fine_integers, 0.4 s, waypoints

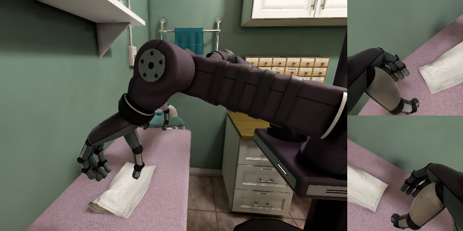R 658 120 1033, 1 7 -100, 99 -12 0, 54, tips 15 8 140, 21 76 141, 4 77 141, -13 77 136, -27 80 120. L 682 403 1031, -1 -7 -100, -99 13 0, 54, tips 15 -7 139, 21 -76 141, 4 -76 141, -12 -77 136, -28 -80 121. Camera 538 745 1264, 8 -95 -29, -100 -8 1
65802,12040,103277,-23162,-20483,-806,5378,1508,771,13976,2079,7644,14068,388,7653,14063,-1263,7731,13628,-2716,7956,12021,68151,40315,103052,20416,-23208,681,5404,1485,-739,13944,2107,-7646,14084,400,-7640,14051,-1242,-7730,13581,-2770,-7973,12086

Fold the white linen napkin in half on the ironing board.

done
